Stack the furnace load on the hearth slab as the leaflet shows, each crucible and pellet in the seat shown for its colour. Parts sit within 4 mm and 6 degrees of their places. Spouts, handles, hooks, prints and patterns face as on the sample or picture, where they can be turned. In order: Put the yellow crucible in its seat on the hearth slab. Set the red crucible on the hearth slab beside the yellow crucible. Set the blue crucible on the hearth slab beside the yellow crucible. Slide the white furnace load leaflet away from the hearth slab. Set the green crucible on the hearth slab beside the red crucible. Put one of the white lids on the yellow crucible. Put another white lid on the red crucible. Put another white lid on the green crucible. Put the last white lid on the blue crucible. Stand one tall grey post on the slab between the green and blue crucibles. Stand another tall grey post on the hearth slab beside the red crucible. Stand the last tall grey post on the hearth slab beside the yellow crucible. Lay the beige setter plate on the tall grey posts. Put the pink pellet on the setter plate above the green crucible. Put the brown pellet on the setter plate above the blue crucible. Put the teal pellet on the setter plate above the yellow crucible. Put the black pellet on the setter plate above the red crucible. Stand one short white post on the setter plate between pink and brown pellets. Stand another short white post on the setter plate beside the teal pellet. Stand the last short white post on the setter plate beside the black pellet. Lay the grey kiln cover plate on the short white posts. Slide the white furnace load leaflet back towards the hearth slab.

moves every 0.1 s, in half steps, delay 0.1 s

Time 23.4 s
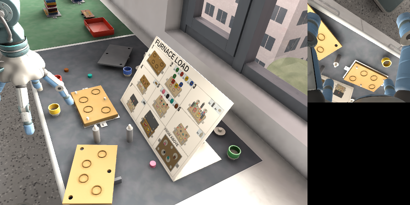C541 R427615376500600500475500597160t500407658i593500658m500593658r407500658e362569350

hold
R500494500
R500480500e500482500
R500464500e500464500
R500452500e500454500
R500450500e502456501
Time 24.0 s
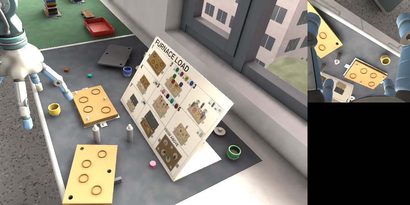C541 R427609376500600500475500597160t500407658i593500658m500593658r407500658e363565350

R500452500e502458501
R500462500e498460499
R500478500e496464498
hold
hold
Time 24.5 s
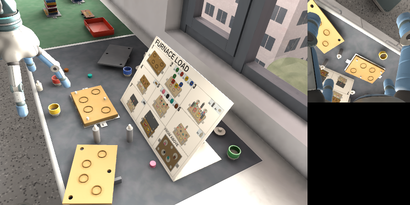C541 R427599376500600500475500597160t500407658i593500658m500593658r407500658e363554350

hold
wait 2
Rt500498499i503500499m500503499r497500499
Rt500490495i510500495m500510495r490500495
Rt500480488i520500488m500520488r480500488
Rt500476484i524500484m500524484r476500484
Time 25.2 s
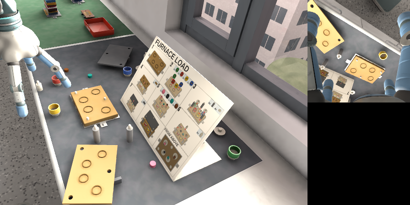C541 R427600376500600500475500597160t500401655i599500655m500599655r401500655e362553350

Rt500481487i520500486m500520486r480500486
hold
hold
hold
R499500502t500502501i499500500m500499500r501500500
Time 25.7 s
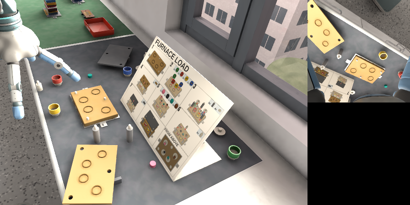C541 R427600376500600500475500597160t500378639i621500640m500621640r379500640e362553350

R496494514t500514508i487500508m500487508r513500508
R494490530t500513508
R491488548t500511507i488500508m500488508r512500508
R487490562t500511507i490500506m500490506r510500506
R485494572500502500500t500513508i487500508m500487508r513500508
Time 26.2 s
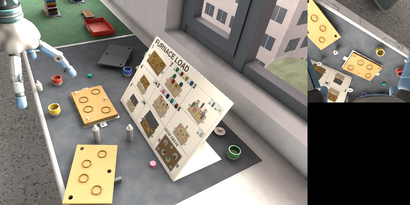C541 R425598384500600500475500597160t500392648i609500648m500609648r391500648e363553352

R484498580t500512508i488500508m500488508r512500508
R483506584t500510505i490500506m500490506r510500506
R483514584500502500500t500511503i490500504m500490504r510500504
R486534576t500512501i488500502m500488502r512500502
R488552564502502501500t500512500i488500501m500488501r512500501
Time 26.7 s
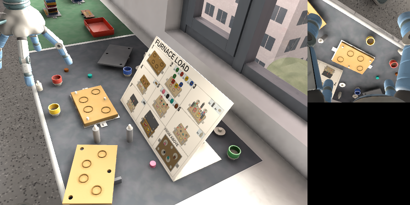C541 R421599405500600499477501597160t500411658i593500657m500593657r407500657e366553361

R489566554t500511499i488500500m500488500r512500500
R490572546502502501500t500511500i489500500m500489500r511500500
R491578542501502498500t500511500i489500500m500489500r511500500
R493580534501502498500t500512500i489500500m500489500r511500500
R494584526500502500500t500511500i489500500m500489500r511500500
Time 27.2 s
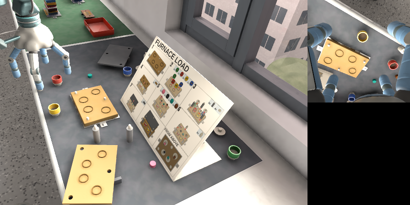C541 R418618419500600500479500598126t500429658i575500658m500575658r425500658e368553367

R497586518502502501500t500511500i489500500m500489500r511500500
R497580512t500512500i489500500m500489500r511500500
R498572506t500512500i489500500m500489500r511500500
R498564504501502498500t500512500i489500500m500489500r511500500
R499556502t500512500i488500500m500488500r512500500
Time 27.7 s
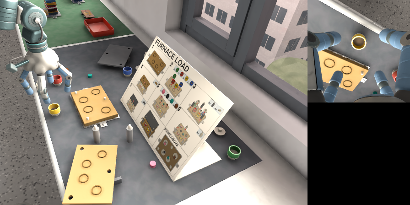C541 R418641423500600500481500598089t500450658i557500658m500557658r443500658e371553372

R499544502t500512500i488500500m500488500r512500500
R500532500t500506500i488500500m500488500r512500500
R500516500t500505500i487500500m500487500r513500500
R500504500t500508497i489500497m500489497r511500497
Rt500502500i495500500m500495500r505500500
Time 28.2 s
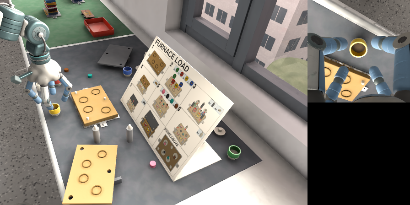C541 R418649423500600500481500598058t500463657i539500657m500539657r461500657e373554374

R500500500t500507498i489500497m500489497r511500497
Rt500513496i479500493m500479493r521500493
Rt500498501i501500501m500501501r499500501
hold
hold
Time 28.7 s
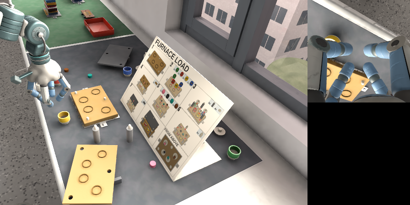C541 R418649423500600500481500598046t500466657i531500656m500531656r469500656e373554374

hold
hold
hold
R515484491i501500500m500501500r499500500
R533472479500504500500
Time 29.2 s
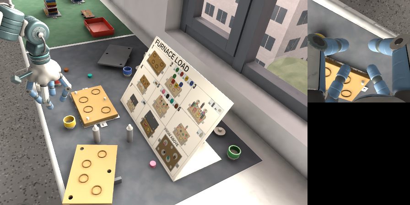C541 R418648423500600500481500598055t500463658i537500658m500537658r463500658e373554374

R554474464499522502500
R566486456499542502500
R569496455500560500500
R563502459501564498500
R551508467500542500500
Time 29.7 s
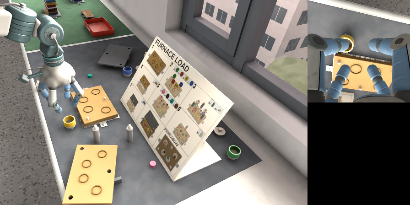C541 R433644413500600500515500599056t500463658i537500658m500537658r463500658e378554372

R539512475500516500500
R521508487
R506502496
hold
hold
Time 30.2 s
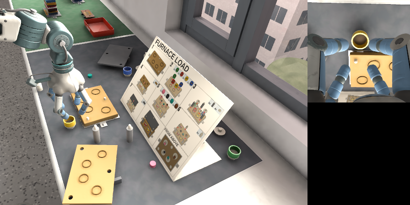C541 R440646408500600500527500596056t500463658i537500658m500537658r463500658e383555372

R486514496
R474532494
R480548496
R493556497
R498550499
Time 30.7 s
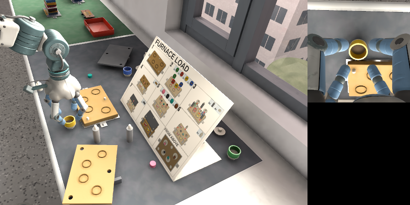C541 R436653408500600500527500596056t500463658i537500658m500537658r463500658e382555372

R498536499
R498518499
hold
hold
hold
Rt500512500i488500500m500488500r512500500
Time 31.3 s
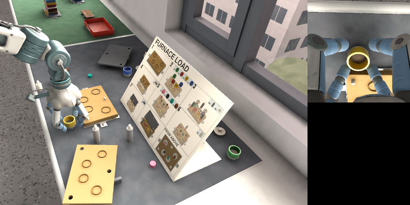C541 R436660407500600500527500596056t500463658i537500658m500537658r463500658e385556374

Rt500504499i495500499m500495499r505500499
Rt500504500i496500500m500496500r504500500
Rt500505500i494500500m500494500r506500500
Rt500504500i495500500m500495500r505500500
Rt500505500i495500500m500495500r505500500
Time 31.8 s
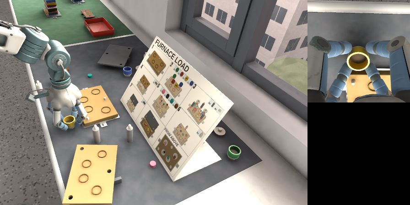C541 R436660407500600500527500596037t500472658i528500658m500528658r472500658e385556374

Rt500503499i496500498m500496498r504500498
Rt500507497i491500496m500490496r510500496
Rt500509495i486500493m500486493r515500493
Rt500507497i490500496m500489495r511500495
R502488501i490500496r511500495
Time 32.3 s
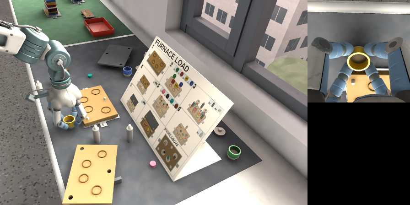C541 R436660407500600500527500596034t500474657i526500657m500527657r473500657e385556374

R501468503
R512450518
R529442545
R542454565t500508497i488500495m500487495r513500495
R548480572t500509496i486500494m500485494r515500494
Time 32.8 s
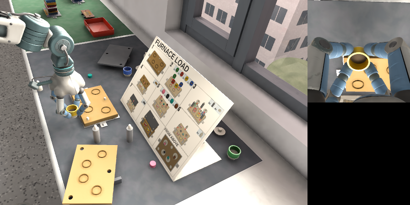C541 R440649414500600500527500596034t500474657i526500657m500527657r473500657e384556375

R543500563t500510495i485500493m500484492r517500492
R533512546
R517510527t500510496
R507506509t500508497i488500494m500487494r514500494
Rt500506498i490500496m500489496r511500496
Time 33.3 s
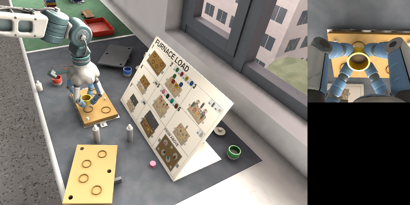C541 R448650426499600500527500596033t500474656i526500656m500526656r473500657e393562386

R500500500
Ri490500496
R500504500
R499514497
R499520497
R500520500
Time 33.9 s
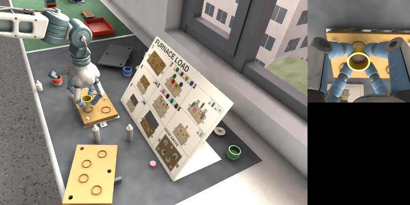C541 R448652426500600500527500596034t500474656i526500656m500527657r473500657e394562386

R500516500
R500512500
R501506498
hold
hold
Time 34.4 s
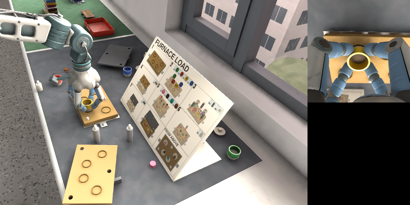C541 R449655426500600500527500596034t500474656i526500656m500527657r473500657e394563387

hold
R500500500t500503499i495500498m500494498r506500498
Rt500501500i499500500m500501500r501500500
Rt500498500i502500500m500502500r498500500
Rt500496500i504500500m500504500r496500500
Rt500491500i509500500m500509500r491500500
Rt500491500i509500500r491500500
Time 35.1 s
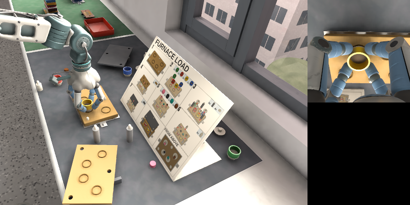C541 R449655426500600500527500596039t500471657i528500657m500529657r471500657e394562387

Rr494500500
hold
R498488499
R498466499
R485450515t500500501i500500501
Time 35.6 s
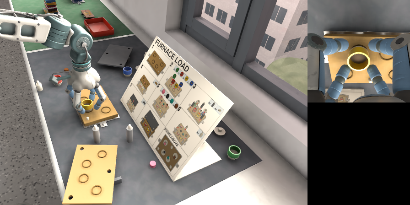C541 R449654426500600500527500596056t500463657i537500657m500537657r463500657e394562387

R463448541498498499500
R439456568498494499500
R425472582500492500500
R418488587500492500500
R418496589499492502500
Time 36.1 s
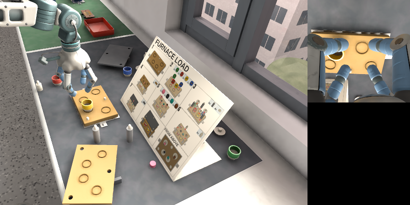C541 R435643440500600500523500597056t500462658i537500658m500537657r463500657e384559393

R417500591499490502500
R418506589500490500500
R422510583502492501500
R433516574502494501500
R448522557
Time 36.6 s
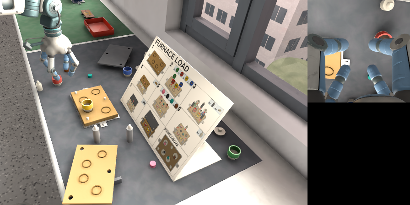C541 R413644464500600500515500599056t500462658i537500658m500537657r463500657e377561405

R466526536500498500500
R482520518
R495510507
hold
hold
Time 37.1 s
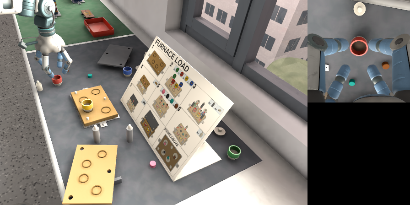C541 R407649471500600499514501599056t500462658i537500658m500537657r463500657e375562410

R497514497
R495532496
R494542498
R498542499
R500534500
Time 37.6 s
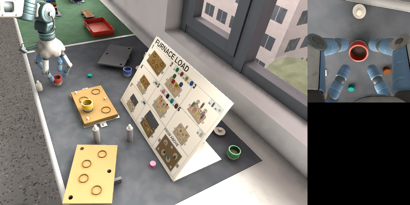C541 R406654470500600500514500599056t500462658i537500658m500537657r463500657e376563411

R501524498
R500512500
R500504500
hold
hold
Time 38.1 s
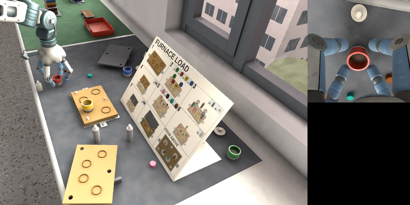C541 R406660470500600500514500599056t500462658i537500658m500537657r463500657e377564412

Rt500507500i493500500m500495500r506500500
Rt500513500i488500500m500489500r512500500
Rm500489500
Ri494500499m500496500r505500500
Rt500502499m500499500
Rt500505497i493500497m500494497r507500497
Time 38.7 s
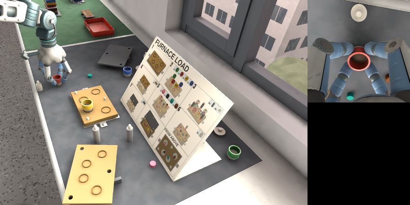C541 R406660470500600500514500599037t500474658i527500658m500529658r471500658e377564412

R501496498t500509496i487500495m500487495r513500495
R501478498t500507497i489500496m500489496r511500495
R507456494t500508497i488500495m500488495r512500495
R527440477i488500495m500488495r513500495
R551436454500504500500
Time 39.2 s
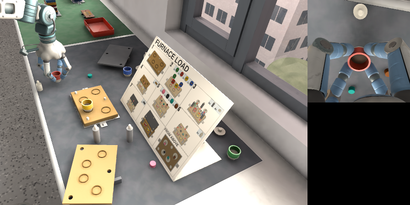C541 R407653470500600500514500599034t500475657i526500657m500528657r473500657e376563411

R574448437502506501500t500509497i487500495m500487495
R583466426500506500500t500510496i485500494m500485494r515500494
R589486422500506500500t500511495i483500492m500483492r517500492
R588500424500508500500r518500492
R581512430r517500492
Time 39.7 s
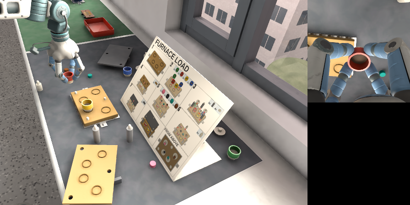C541 R428644452500600501519499598033t500475657i526500657m500528657r473500657e382560399

R568518441500504500500
R545524458
R527524477
R511516489
R503506497
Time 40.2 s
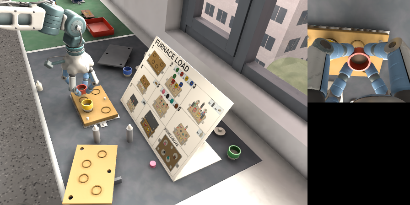C541 R441650440500600501522499598033t500475657i526500657m500527657r473500657e390562393

hold
hold
R499508497
R497518497
R499520497
R500518500
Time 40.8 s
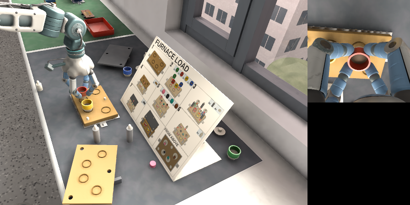C541 R441651439500600501522499598033t500475657i526500657m500527657r473500657e391562393

R500514500
R500510500
Rm499482493r518501492
hold
hold
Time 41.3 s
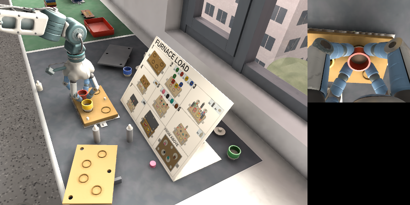C541 R441655439500600501522499598033t500475657i526500657m500527657r473500657e391563394

R501500498t500505498i491500496m500491496r509500496
Rt500500501i499500500m500500499r499500500
Rt500498500i502500500m500502500r498500500
Rt500496500i504500500m500504500r496500500
Rt500489499i511500500m500510500r490500500
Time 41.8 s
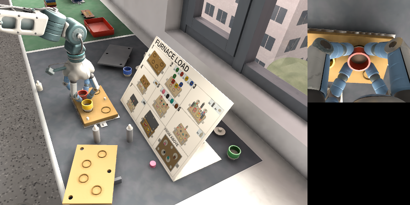C541 R441655439500600501522499598037t500474658i527500657m500529657r471500657e391563394

Rt500483500i516500500m500516500r485500500
Rt500487500i513500500m500511500r488500500
hold
hold
hold
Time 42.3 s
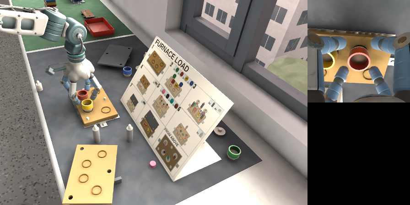C541 R441655439500600501522499598067t500457657i543500657m500543657r457500657e391563394

R500486500
R500464500
R501444518503514497500
R504432547508534490500
R507442572513552484500
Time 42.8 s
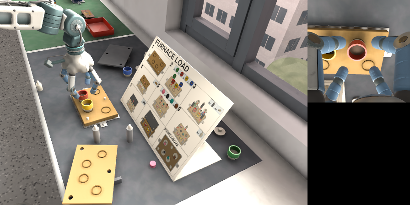C541 R442644444503600503533496594068t500457657i543500657m500543657r456500657e388561394

R508462581518566482500
R508480581521572481500
R509490577520574478500
R508496579520574478500
R508500581521574476500
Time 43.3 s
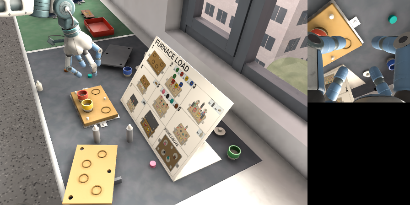C541 R445638465526596511580472553068t500457657i543500657m500543657r456500657e381562405

R510504584520572478500
R510506591517566479500
R509508582514552482500
R507512561509530489500
R505510535504512495500
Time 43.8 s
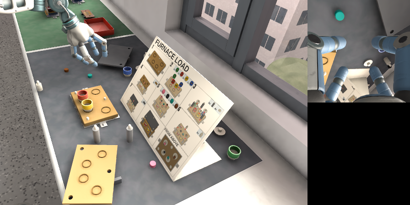C541 R447640486545589506589455503068t500457657i543500657m500543657r456500657e377573427

R505504515501504498500
hold
hold
hold
hold
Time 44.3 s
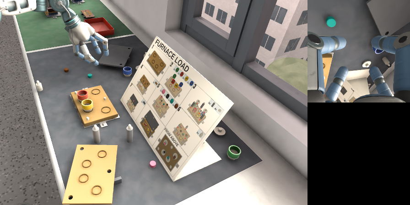C541 R448640488546589505589454501068t500457657i543500657m500543657r456500657e377575430

B501500500
B509500500
B524500500
R504504500 B539500500
B548500501
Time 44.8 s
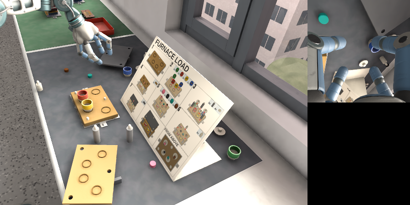C541 R457640490546589505589454501068t500457657i543500657m500543657r456500657e386575432

B551500501
B548500501
B539500501
B525500500
hold
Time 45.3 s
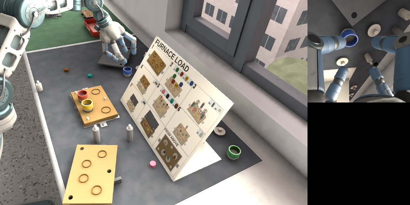C541 R480641496545589505589454502068t500457657i543500657m500543657r456500657e408575438

hold
R519500497504506495500 B500500500
R549506497510516491500
R578512494520532482500
R588510496528544475500
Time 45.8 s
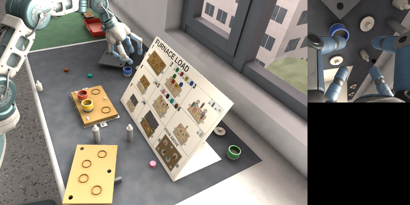C541 R489642496552585506585449487068t500457657i543500657m500543657r456500657e411577439

R590510496529546473500
R588512498526542474500
R568508498519530480500
R546504500512518488500
R524502499
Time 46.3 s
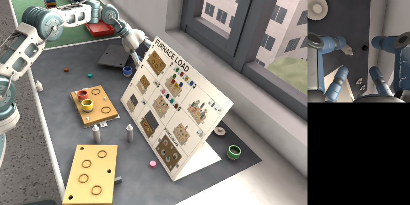C541 R509644494568573502565441452068t500457657i543500657m500543657r456500657e417590445

R508500501502502496500
hold
hold
R500500500
hold
R491494501497492501500t500504500i495500500m500496500r505500500
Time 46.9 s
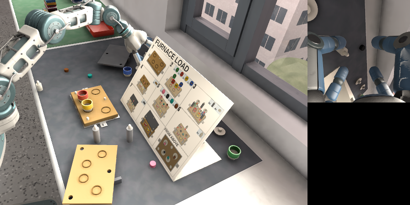C541 R510644495569572502563440451068t500457657i543500657m500543657r456500657e418591445

R474486500491480505500
R458482496485464509500t500504500i495500500m500496500
R456488492478444512500t500501500i498500500m500499500r501500500
R459494489472432514500t500505499i492500498m500493498r507500498
R463496489472428516500t500502500i497500500m500497500r503500500
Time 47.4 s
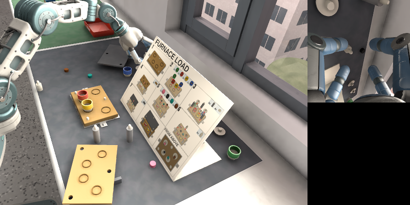C541 R502641495564576511576440475060t500461657i538500657m500539657r461500657e416578436

R466496488471426518500t500506499i490500498m500491498r510500498
R469498487469426517500t500501500i499500500m500499500r501500500
R469498487470426516500t500498501i504500501m500503501r497500501
R469498491472426516500t500497501
R469500491472428516500
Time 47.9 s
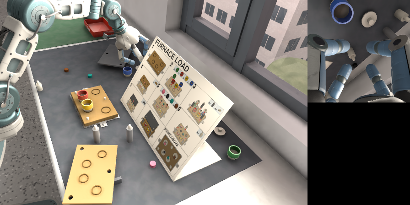C541 R492641492540588523577453544051t500465657i533500656m500534656r466500656e419571424

R470504494470428516500
R468510504469426517500
R469518517469426517500
R477528523475438513500
R486536518484460508500
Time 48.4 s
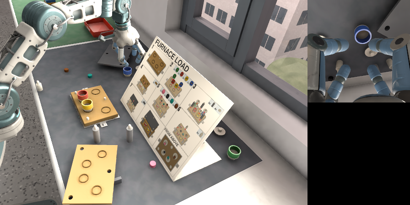C541 R483643492513598515534481592056t500463657i537500657m500538657r463500657e427580428

R492532510491478505500
hold
R500504500
hold
hold
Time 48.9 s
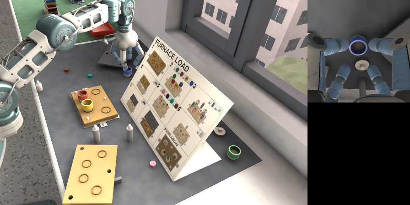C541 R481648494506599509515490598056t500463657i537500657m500538657r463500657e430590434

R500516500
R500532500
R500540500
R500540500
R497534501
